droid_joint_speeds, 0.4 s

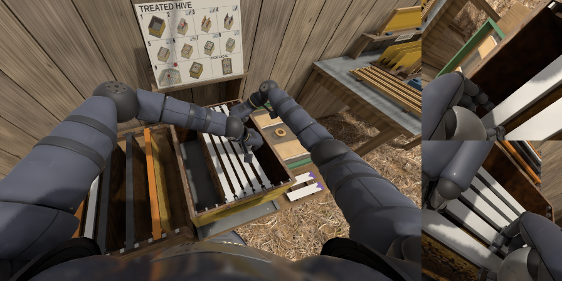R joints 55 22 -48 59 86 -83 -86, 601 -120 251, 11 4 -99, -29 96 1, 11, tips 15 29 124, 15 64 125, 7 45 63, -11 43 56, -22 42 51. L joints 86 2 -113 88 61 -34 30, 467 -162 251, 11 4 -99, -30 95 1, 9, tips 15 -32 124, 15 -67 126, 7 -45 63, -10 -43 56, -22 -42 51. Torso joints 673. Base. Head 0 54. Camera 123 -1 806, 58 0 -81, 0 -100 0

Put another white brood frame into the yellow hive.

[0.00, 0.00, 0.00, 0.00, 0.00, 0.00, 0.00, 0.83, -0.001, -0.007, -0.001, -0.001, 0.009, 0.000, 0.000, 0.000, 0.000, 0.000, 0.000, 0.000, 0.000, 0.000, 0.000, 0.00, 0.00, 0.00, 0.00, 0.00, 0.00, 0.00, 0.84, 0.000, 0.010, 0.000, 0.001, -0.005, 0.001, 0.000, 0.000, 0.000, 0.000, 0.000, 0.000, 0.000, 0.000, 0.000, 0.000, 0.000, 0.000, 0.000, 0.00, 0.00]
